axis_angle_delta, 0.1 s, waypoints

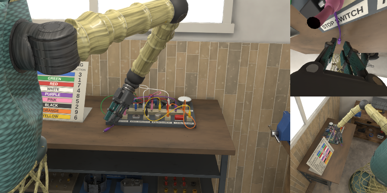R 650 -222 54, -51 39 -77, -60 -80 0, 23. Base. Camera -933 -657 775, 92 16 -35, 18 -98 2

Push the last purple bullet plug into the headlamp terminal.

position: -1.4 1.2 -0.7; rotation: -0.46 -0.58 0.67 1.8
base: 0.0 0.0 0.0
